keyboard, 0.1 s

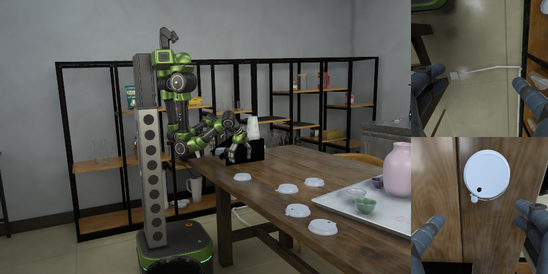R 176 413 1661, 0 100 1, -87 1 -49, 93, tips 0 -56 146, 12 55 147, -12 54 147. L 26 492 2467, 0 100 0, -15 0 99, 88, tips 0 53 146, 12 -52 147, -12 -52 147. Base. Camera 1276, -1 17 99, 100 5 0

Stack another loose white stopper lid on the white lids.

R> d1 f8 s8 e1
